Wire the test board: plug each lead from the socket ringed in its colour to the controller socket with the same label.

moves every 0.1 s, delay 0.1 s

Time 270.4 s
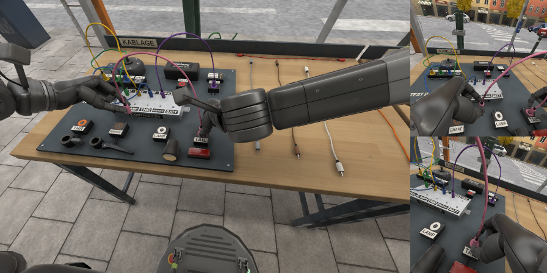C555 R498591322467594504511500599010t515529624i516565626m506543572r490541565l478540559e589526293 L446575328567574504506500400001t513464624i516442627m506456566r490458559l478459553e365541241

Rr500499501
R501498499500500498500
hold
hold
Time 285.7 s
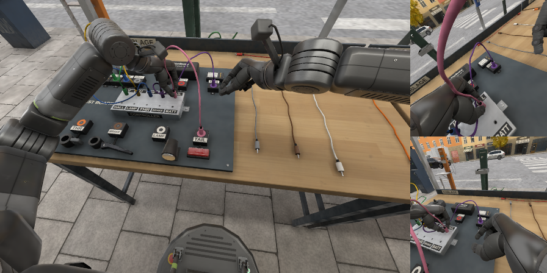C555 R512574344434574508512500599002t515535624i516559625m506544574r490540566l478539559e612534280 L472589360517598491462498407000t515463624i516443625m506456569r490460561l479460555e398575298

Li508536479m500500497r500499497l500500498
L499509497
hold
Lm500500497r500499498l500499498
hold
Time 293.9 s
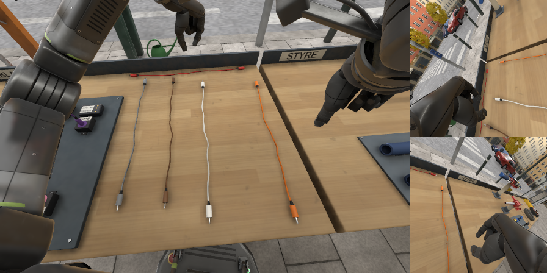C555 R555557300508600495570498572010t515529624i515564625m506544574r490540566l478539559e607499259 L491557372488598518424502435011t515472624i515435625m507456574r490459566l478461559e423552314

R501520466483521487500e462481514 L549519516516520507500
R499519470482521488500e461485515 L551519514516520506500
R496519474482522490500 L555520510516521505500
R494519478482521492500 L557519507516521504500
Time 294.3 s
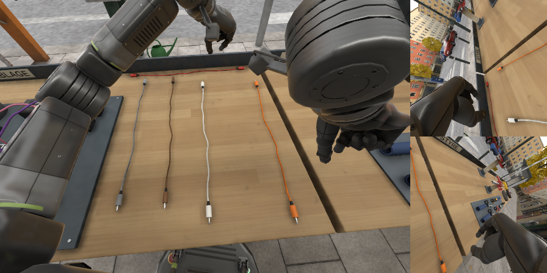C555 R557565286521593469587497548010t515529624i515564625m506544574r490540566l478539559e593492264 L511565380485590542408503460011t515472624i515435625m507456574r490459566l478461559e435555316

R493520481481521493500 L560520505517520503500e532511500
R492521482481521495500 L559520503517520502500e531511498
R492524484482519496500 L553522502515518500500
R494526487485515498500 L544525501512515499500
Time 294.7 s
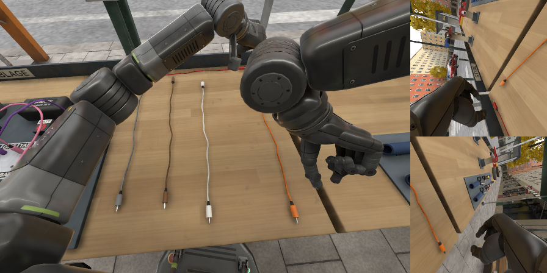C555 R554573276516579440598496521010t515529624i515564625m506544574r490540566l478539559e583496275 L535573384495577564401503489011t515472624i515435625m507456574r490459566l478461559e449559316

R496529491490510499500 L530529501509511499500
R497530493494507500500 L518531500506507499500
R498529496 L508529499
R499524498499501500500 L502524499
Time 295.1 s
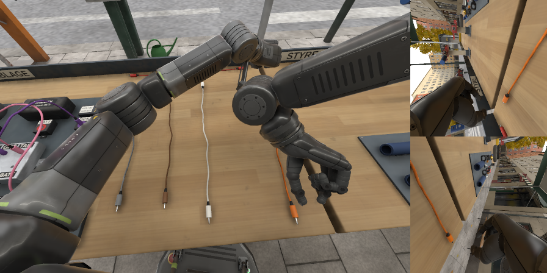C555 R552585272507567426600496505010t515529624i515564625m506544574r490540566l478539559e580505285 L550585385507567574400504506011t515472624i515435625m507456574r490459566l478461559e456567315

R499514499 L500513499
hold
hold
hold
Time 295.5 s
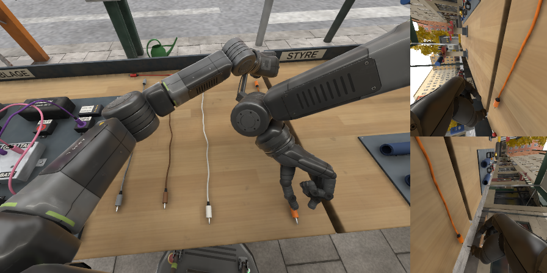C555 R551592271506566426600496504010t515529624i515564625m506544574r490540566l478539559e579510288 L551592385508567574400504507011t515472624i515435625m507456574r490459566l478461559e457571314

L499499499500501500500
hold
hold
L499498499
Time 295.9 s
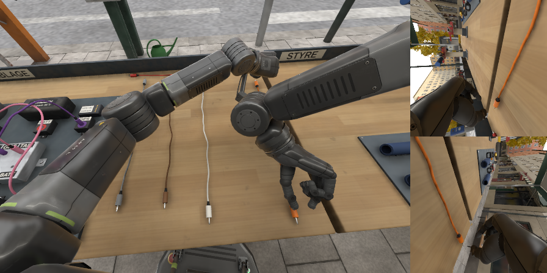C555 R551592272506567426600496504010t515529624i515564625m506544574r490540566l478539559e579510288 L551592385509567574400504508011t515472624i515435625m507456574r490459566l478461559e457571314

hold
R499499499
R498499499 L498497499
hold
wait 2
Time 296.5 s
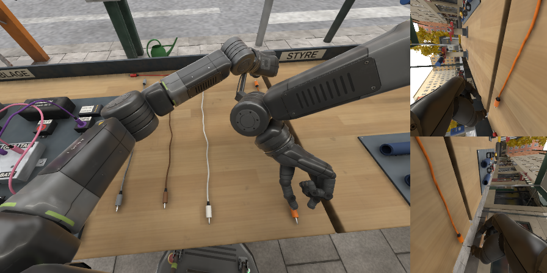C555 R551592271506567426600496504010t515529624i515564625m506544574r490540566l478539559e579510288 L550591385509567574400504508011t515472624i515435625m507456574r490459566l478461559e456570314

R500505500 L499505499500499500500
R500510500 L499511498
R500514500500499500500 L499515498500499500500
R499515500 L499515499501499500500
